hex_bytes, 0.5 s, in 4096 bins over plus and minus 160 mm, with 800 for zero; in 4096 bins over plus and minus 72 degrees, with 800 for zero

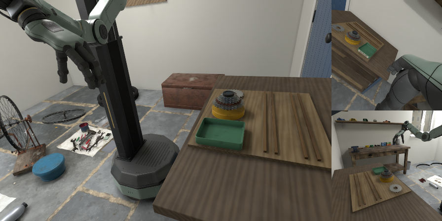R -263 163 536, 0 100 0, 93 0 -38, 115, tips 19 -13 148, 27 125 149, 5 126 150, -16 126 145. Base. Camera 1298, -6 48 88, 99 12 0

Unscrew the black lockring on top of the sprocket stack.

7FC7FF803800800800000800800800800800800800800800800800800940800800
